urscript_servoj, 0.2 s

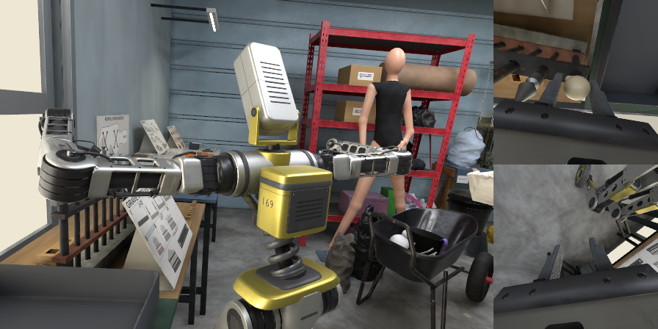R joints 77 113 -72 117 -64 94 152, 234 -435 219, -3 32 -95, -55 78 28, 45. L joints 72 103 -54 105 99 -106 -124, 279 513 274, 0 0 -100, -78 63 0, 46. Torso joints 357. Base. Camera -650 554 541, 82 -55 -17, -55 -83 7
servoj([1.3493, 1.9807, -1.2587, 2.0407, -1.1201, 1.6339, 2.6451]) # right
rq_move(150) # right
servoj([1.2535, 1.8052, -0.9404, 1.8392, 1.7339, -1.8579, -2.1661]) # left
rq_move(149) # left
set_torso([0.357])
set_base([0.000, 0.000, 0.0000])

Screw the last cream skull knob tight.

servoj([1.2242, 1.8179, -0.9212, 1.8424, 1.7434, -1.8404, -1.6949]) # left
rq_move(137) # left
